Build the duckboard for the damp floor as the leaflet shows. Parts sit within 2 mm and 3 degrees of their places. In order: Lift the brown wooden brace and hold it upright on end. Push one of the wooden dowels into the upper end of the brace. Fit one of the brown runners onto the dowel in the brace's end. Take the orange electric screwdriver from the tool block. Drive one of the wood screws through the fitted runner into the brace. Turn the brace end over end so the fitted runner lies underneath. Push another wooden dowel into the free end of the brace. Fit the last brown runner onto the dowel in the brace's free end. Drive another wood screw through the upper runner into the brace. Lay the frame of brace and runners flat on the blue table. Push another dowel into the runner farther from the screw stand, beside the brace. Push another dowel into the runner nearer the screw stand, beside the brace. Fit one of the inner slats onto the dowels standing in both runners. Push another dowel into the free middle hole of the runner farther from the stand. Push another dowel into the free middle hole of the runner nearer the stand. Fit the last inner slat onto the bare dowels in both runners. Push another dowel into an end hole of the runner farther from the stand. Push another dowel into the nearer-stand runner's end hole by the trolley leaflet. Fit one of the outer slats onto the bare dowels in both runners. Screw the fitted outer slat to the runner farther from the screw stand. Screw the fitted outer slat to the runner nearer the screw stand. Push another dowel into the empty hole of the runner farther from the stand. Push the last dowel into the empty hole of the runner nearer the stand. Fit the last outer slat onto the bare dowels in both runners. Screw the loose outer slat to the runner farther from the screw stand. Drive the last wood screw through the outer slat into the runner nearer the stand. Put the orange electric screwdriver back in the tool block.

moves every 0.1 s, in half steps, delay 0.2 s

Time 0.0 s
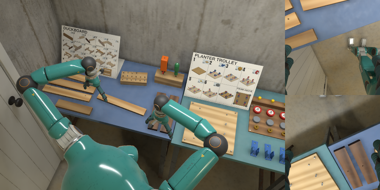C555 R524810415500600501422500563126t500425646i512574647m488574647e574745360 L436804466500600499578500437126t500575645i512426647m488426647e368748435

hold
R507494483500502500500
R519486457500504500500
R534476430500506500500
R543470409500508500500
R548466399498508500500
R546464399498508500500e540476395
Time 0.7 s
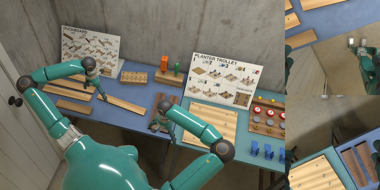C555 R530805401500600501425499566126t500425646i512574647m488574647e582742348 L436804466500600499578500437126t500575645i512426647m488426647e368748435

R546466399498508500500e533476388
R548464397498508500500e528482380
R546468401498508502500e519490381
R541468409498508500500 Le500498500
R534474426498506500500
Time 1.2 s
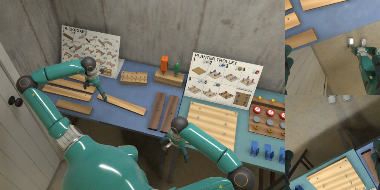C555 R542796374500600501430499572126t500425646i512574647m488574647e590738317 L436804466500600499578500437126t500575645i512426647m488426647e368747435

R524480448498504500500
R514492471
R507496489
hold
hold
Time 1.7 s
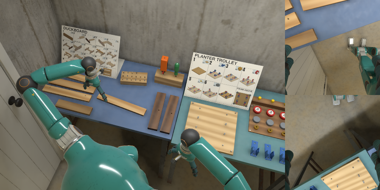C555 R548792361500600500433500574126t500425646i512574647m488574647e590737300 L436804466500600499578500437126t500575645i512426647m488426647e368748435

hold
B501500503
B503499510
B507499520
B511499531
B515498541
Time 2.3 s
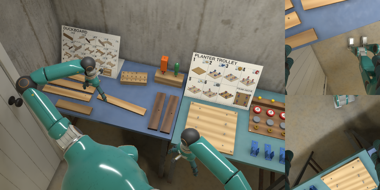C555 R548792363500600500431500573126t500425646i512574647m488574647e592737305 L434804466500600500579500439126t500575645i512426647m488426647e366748433

B517498550
B520498558
B523498565
B525498571
B526498576
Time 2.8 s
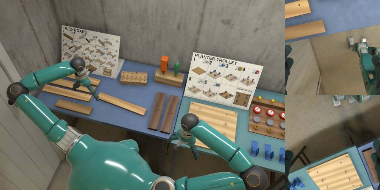C555 R549792387500600500418500557126t500425646i512574647m488574647e603737337 L416804464500600500590500456126t500575645i512426647m488426647e357748419

B527498578
B527498580
B528498581
B528497581
B527497577
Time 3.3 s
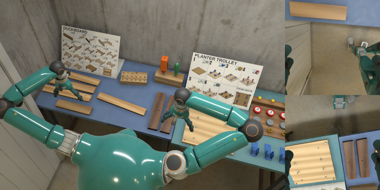C555 R541792420500600500405500531126t500425646i512574647m488574647e608737388 L392804455500600500599500484126t500575645i512426647m488426647e348748395

B525498574
B524498570
B522498564
B520498556
B516498547
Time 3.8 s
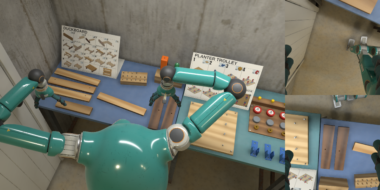C555 R525792448500600500400500504126t500425646i512574647m488574647e598737435 L372804442500600500599500511126t500575645i512426647m488426647e346748372

B513498539
B510499530
B507500519
B503500509
hold
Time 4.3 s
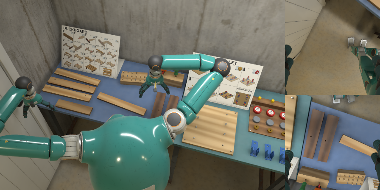C555 R515792459500600500400500491126t500425646i512574647m488574647e589737456 L365804433500600500597500524126t500575645i512426647m488426647e348748360

R501500497
hold
hold
hold
hold
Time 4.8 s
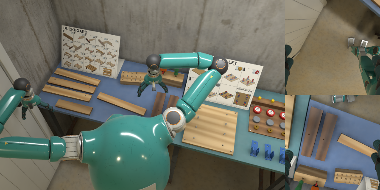C555 R514792460500600500400500491126t500425646i512574647m488574647e589737457 L364804432500600500597500525126t500575645i512426647m488426647e348748360

L499506503
L495520510502498499500
L492538521502494496500e486540518
L494552532502494496500e480556529
L501566542501494497500e482572542
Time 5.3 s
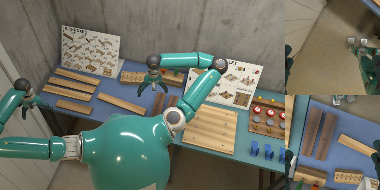C555 R514792460500600500400500490126t500425646i512574647m488574647e589737457 L363808435502600500596498527126t500575645i512426647m488426647e346753362

L511574552501496497500e484576553
L524580556e490580563
L533576560500502500500e498576572
L542572559499504503500e505568575
L544560555500504504500e510554569
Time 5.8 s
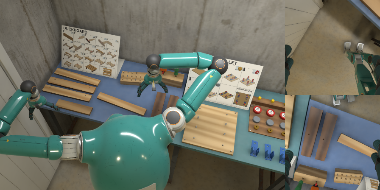C555 R514792460500600500400500490126t500425646i512574647m488574647e589737457 L366826447504600500596496529126t500575645i512426647m488426647e343773377

L542546544502506506500e513540558
L532532532e512528542
L521520518501502502500e507516526
L507506507
hold
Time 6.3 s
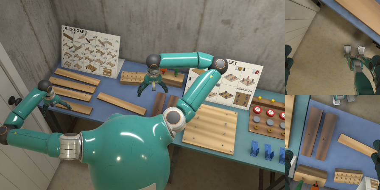C555 R514792460500600500400500490126t500425646i512574647m488574647e589737457 L377839459500600500597500525126t500575645i512426647m488426647e345783391

hold
hold
Rt500504500i500496500m500496500 L507504515500484500500t500496500i500504500m500504500
Rt500512500i500488500m500488500 L516508533500466500500t500488500i500512500m500512500
L523514544500450500500t500488500i500512500m500512500
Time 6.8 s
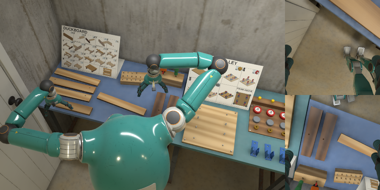C555 R514792460500600500400500490126t500425646i512573647m488573647e589737457 L377839459500600500596500526126t500575645i512426647m488426647e346784392

Rt500510499i500490499m500490499 L526516552500442500500t500490500i500511500m500511500
Rt500507500i500489500m500489500 L528518556500438500500t500493500i500511500m500511500
Rt500506500i500489500m500489500 L529518557500436500500t500495500i500511500m500511500
Rt500506500i500495500m500495500 L528518556500436500500t500495500i500511500m500511500
Rt500506500i500496500m500496500 L527520554500438500500t500494500i500511500m500511500
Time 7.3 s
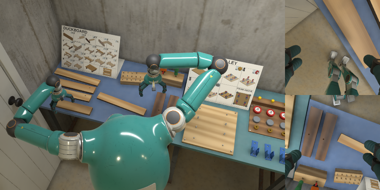C555 R514792460500600500400500490095t500442646i512554647m488554647e589737457 L384844474500600500568500574095t500558646i512446647m488446647e352791407

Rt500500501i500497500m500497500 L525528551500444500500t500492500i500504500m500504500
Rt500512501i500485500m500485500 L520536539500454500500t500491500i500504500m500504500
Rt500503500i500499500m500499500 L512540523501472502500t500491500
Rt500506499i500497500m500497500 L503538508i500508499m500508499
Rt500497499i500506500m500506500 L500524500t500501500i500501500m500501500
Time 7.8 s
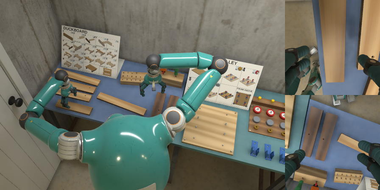C555 R514792460500600500400500490075t500452647i512544647m488544647e589737457 L390852485500600499529501596074t500547646i512456647m488456647e360798417

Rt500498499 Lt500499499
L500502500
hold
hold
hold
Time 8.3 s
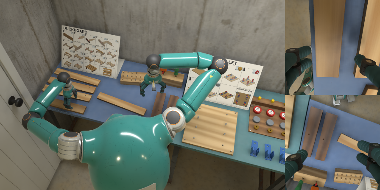C555 R514792460500600500400500490083t500449645i512549647m488549647e589737457 L390855485499600500529500596070t500544645i512457647m488457647e361799417

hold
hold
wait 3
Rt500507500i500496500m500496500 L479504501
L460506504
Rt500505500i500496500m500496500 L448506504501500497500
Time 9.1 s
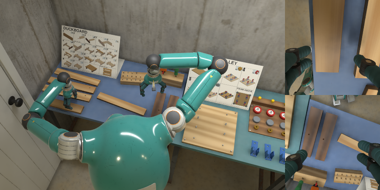C555 R514792460500600500400500490078t500453645i512548647m488548647e589737457 L387855486499600500529500596070t500544645i512457647m488457647e360799416

Ri500496500m500496500 L446506504
Ri500496500m500496500 L454504503
Rt500501500i500496500m500496500 L471504502
Rt500505500 L485502502
Rt500517498i500489499m500489499
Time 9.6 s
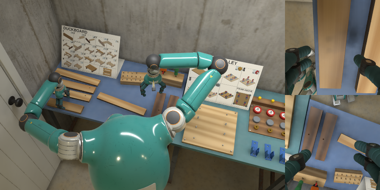C555 R514792460500600500400500490069t500456645i512542647m488542647e589737457 L376857486501600500529500596070t500544645i512457647m488457647e358797414

Rt500505500i500496500m500496500
Rt500496501i500502500m500502500
Rt500492501i500505500m500505500
hold
L500502500
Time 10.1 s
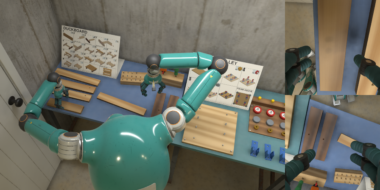C555 R514792460500600500400500490063t500460646i512539647m488539647e589737457 L376857487501600500529500596070t500544645i512457647m488457647e358797414

L502516499
L502534499
L502542499
L500538500501502502500t500496501i500503500m500503500
L500530500t500488501i500512500m500512500
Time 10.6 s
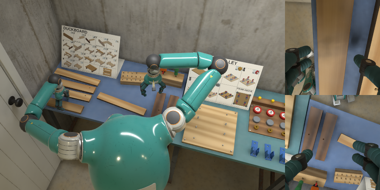C555 R514792460500600500400500490065t500458646i512541647m488541647e589737457 L376862486501600500529500596070t500544645i512457647m488457647e359800414

L499524498t500488500
L500516500t500490500i500511500m500511500
Lt500492498i500506499m500505499
Lt500477493i500517496m500517496
Lt500464485i500528491m500528491
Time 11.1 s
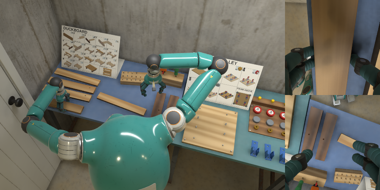C555 R515792459500600500400500490065t500458646i512541647m488541647e589737457 L376867486500600500529500596052t500535646i512465647m488465647e360802414

Lt500463484i500530491m500530491
Lt500462484i500533490m500533490
L501506502502500499500
hold
Rt500503500i500497500m500497500 L501502502
Rt500512500i500488500m500488500 L501476502
Rt500512500i500488500m500488500 L504442502503502498500
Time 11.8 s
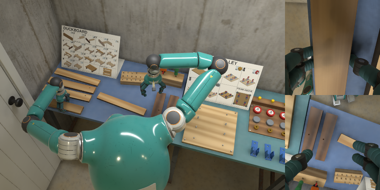C555 R514792460500600500400500490064t500459646i512540647m488540647e589737457 L376867486500600499529501596049t500532645i512466646m488466646e360802414

Rt500512500i500488500m500488500 L522424505510518496500
Rt500513500i500488500m500488500 L549430507516536492500
Rt500513500i500488500m500488500 L566448508521548489500e491498486
Rt500505500 L571460512523552488500
Rt500509497i500493498m500493498 L571470512522554486500
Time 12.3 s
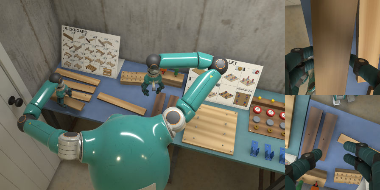C555 R514792460500600500400500490023t500480646i512520647m488520647e589737457 L387851488508599511554486583049t500532645i512466646m488466646e357797412

Rt500503500i500497500m500497500 L573470511524554485500
Rt500508497i500494498m500494498 L575470510528552487500
Rt500519491i500484494m500484494 L576468511533550489500
Rt500502500i500499500m500499500 L577468513536546489500
Rt500508497i500494498m500494498 L578468512539544490500
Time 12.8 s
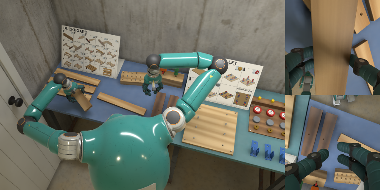C555 R514792460500600500400500490000t500495640i512508643m488508643e589737457 L408842492528592528582462542049t500532645i512466646m488466646e357799410

Rt500489505i500507503m500507503 L578468512540544489500
L578468512540544489500
Ri500506503m500506503 L580472514541540491500
L581476513544538491500
L586486512549534491500
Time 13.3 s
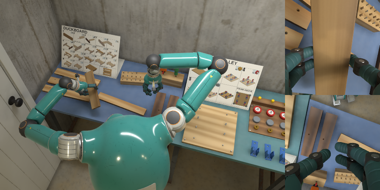C555 R514792460500600500400500490011t500486645i512514646m488514646e589737457 L427834495548576543586448496049t500532645i512466646m488466646e358805409

L589494510552530493500
L592500508553526495500
L595502509555522494500
L596504510558516494500
L598506509559510496500
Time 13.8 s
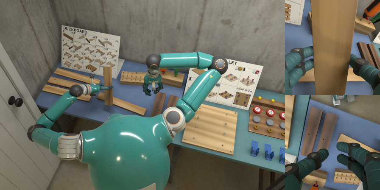C555 R514792460500600500400500490013t500485645i512515647m488515647e589737457 L455832499567545559574459447049t500532645i512466646m488466646e366818408

L598504509560504498500
L599506506558500499500
L594510495557496500500e613590462
L583514486550492501500e620588443
L554530488532492501500e588558449
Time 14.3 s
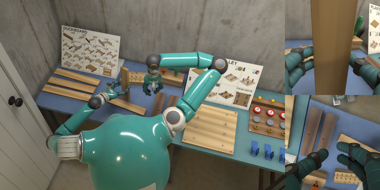C555 R514792460500600500400500490013t500485645i512515647m488515647e589737457 L481833500569507572573493432049t500532645i512466646m488466646e389840403

L523546495513496501500e542526469
L504544500504498500500
L500538500
L500520500
hold
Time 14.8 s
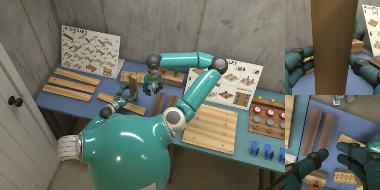C555 R514792460500600500400500490013t500485645i512515647m488515647e589737457 L486841498566500575575500434049t500532645i512466646m488466646e401848396

hold
hold
R495498529
R487498562
R481500590
R476502605
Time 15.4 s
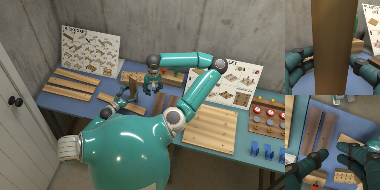C555 R513792466500600500400500490013t500485645i512515647m488515647e587738459 L486842498566499575575500434049t500532645i512466646m488466646e401848396

R473502611e459510536
R472508610e456510535
R473526604e456518535
R476552598
R479572587
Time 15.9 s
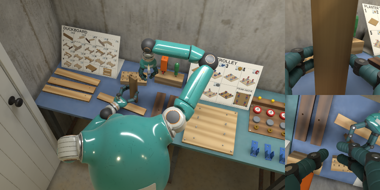C555 R507794494500600499400500491013t500485645i512515647m488515647e576742469 L486842498566499575575500434049t500532645i512466646m488466646e401848396

R481586576
R481590571
R481592571501502502500
R482592568e457546525
R482592568e453546523
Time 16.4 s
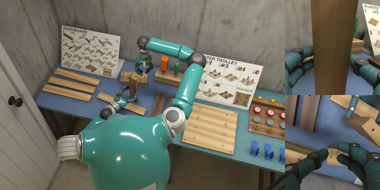C555 R502816515500600499400500491013t500485645i512515647m488515647e565755478 L486842498566499575575500434049t500532645i512466646m488466646e401848396

R483590570503500501500e447550521
R482592568
R484586557
R487578544
R494562525
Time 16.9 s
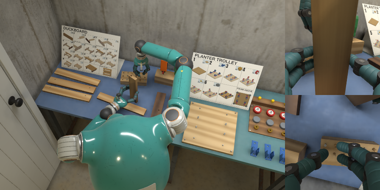C555 R497838532500600499400500491013t500485645i512515647m488515647e550769483 L486842498566499575575500434049t500532645i512466646m488466646e401848396

R498544508
R500522500
R500508500
hold
R500500500
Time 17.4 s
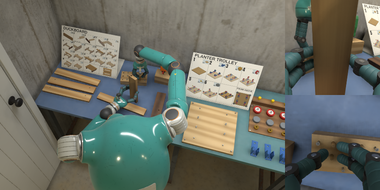C555 R496850536500600500400500491013t500485645i512515647m488515647e546776483 L486841498566499575575500434049t500532645i512466646m488466646e401848396

hold
hold
hold
R500502500
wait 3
R498512504500498500500
R496524505
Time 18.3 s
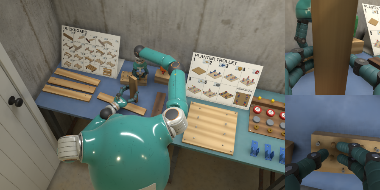C555 R496851536500600500400500491013t500485645i512515647m488515647e546776483 L486842498566499575575500434049t500532645i512466646m488466646e401848396

R498528504500498500500
R498524501
R498514501
hold
hold
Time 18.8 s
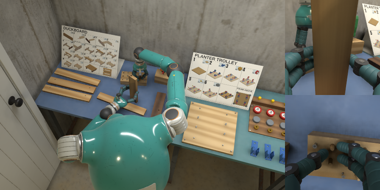C555 R496856537500600500401500490013t500485645i512515647m488515647e544780483 L486842498566499575575500434049t500532645i512466646m488466646e401848396

Rt500503501i500495500m500495500
Rt500504501
Rt500505500i500494500m500494500
Rt500506500i500494500m500494500
Rt500506500i500494500m500494500
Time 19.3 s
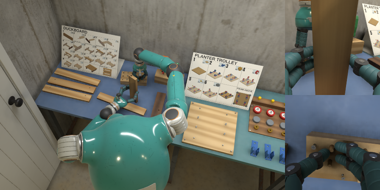C555 R496856537500600500401500490005t500488646i512510647m488510647e544779483 L486842498566499575575500434049t500532645i512466646m488466646e401848396

Rt500502499i500498499m500499499
Rt500504497i500495497m500498498
Rt500506496i500494496m500497498
Ri500494497
Ri500493497m500497499
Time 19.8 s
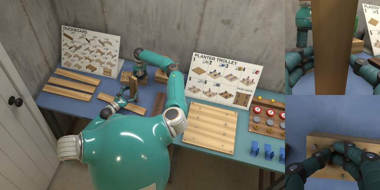C555 R496856537500600500400500490000t500492645i512509647m488504645e544779483 L486842498566499575575500434049t500532645i512466646m488466646e401848396

Rt500505498 E496499
E479496
E450490
E415484
E386478
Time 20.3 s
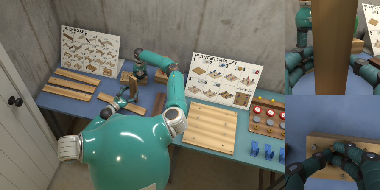C555 R496856537500600500401500490000t500492645i512509647m488503645e544779483 L486842498566499575575500434049t500532645i512466646m488466646e401848396

E367474
E360473
E368475
E390479
E423485
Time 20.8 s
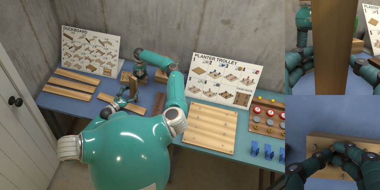C555 R496856537500600500401500490000t500492645i512509647m488503645e544779483 L486842498566499575575500434049t500532645i512466646m488466646e401848396

hold
hold
hold
hold
hold
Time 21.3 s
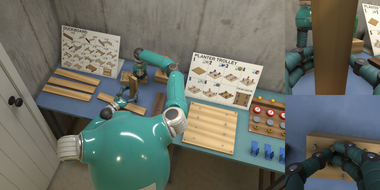C555 R496856537500600500401500490000t500492645i512509647m488503645e544779483 L486842498566499575575500434049t500532645i512466646m488466646e401848396

hold
hold
hold
R500480500
R500456500e508470502
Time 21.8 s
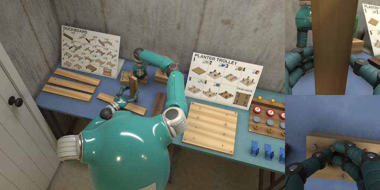C555 R496856537500600500401500490000t500492645i512509647m488503645e544779483 L486842498566499575575500434049t500532645i512466646m488466646e401848396

R500428500e510454502
R498410498500498500500e512448500
R494394490498490502500e514444498
R492388480496482502500e514442496
R490384476496480502500e512442494
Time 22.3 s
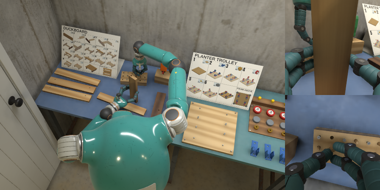C555 R495837536499600500401499487000t500492645i512509647m488503645e547768483 L486842498566499575575500434049t500532645i512466646m488466646e401848396

R488386476498478502500e506444494
R486388476498478502500e502446492
R486388474496478504500e498448490
R482400460496478504500
R474414444496476502500
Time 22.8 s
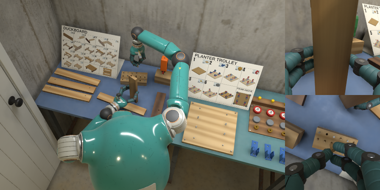C555 R491803528497600497406496466000t500492645i512509647m488503645e549753481 L486842498566499575575500434049t500532645i512466646m488466646e401848396

R462450422496476502500
R454482406496478502500
R456506406496482502500e504494498
R462516422496484502500t500504499i500492497e500496500
R476526452
